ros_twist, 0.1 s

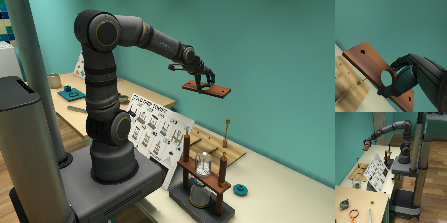R 501 13 373, 25 -3 -97, 97 9 24, 52, tips 13 7 105, 17 71 105, 3 72 105. Base. Camera -215 -567 708, 60 67 -44, 75 -67 -1

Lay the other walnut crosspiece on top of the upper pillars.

twist: {linear: {x: 0.000, y: 0.000, z: 0.000}, angular: {x: 0.00, y: 0.00, z: 0.00}}
gripper: {position: 0.037}
thumb: {thumb_x: 0.000, thumb_y: 0.000, thumb_z: 0.000}
index: {index_x: 0.000, index_y: 0.000, index_z: 0.000}
middle: {middle_x: 0.000, middle_y: 0.000, middle_z: 0.000}
cmd_vel: {linear: {x: -0.230, y: -0.183}, angular: {z: -0.01}}
